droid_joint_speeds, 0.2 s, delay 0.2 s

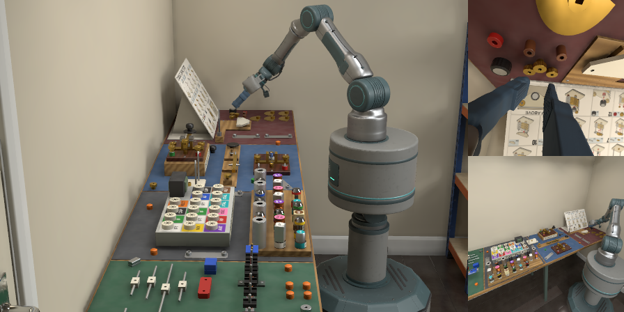R joints 63 46 90 66 44 -98, 481 -543 827, 70 1 -71, 18 96 19, 29. Torso joints 63. Base. Camera 842 2542 1626, -11 -94 -32, -99 12 -1

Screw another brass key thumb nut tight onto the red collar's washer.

[0.00, 0.09, 0.02, 0.11, -0.05, -0.15, 0.67, 0.000, 0.000, 0.000, 0.00]
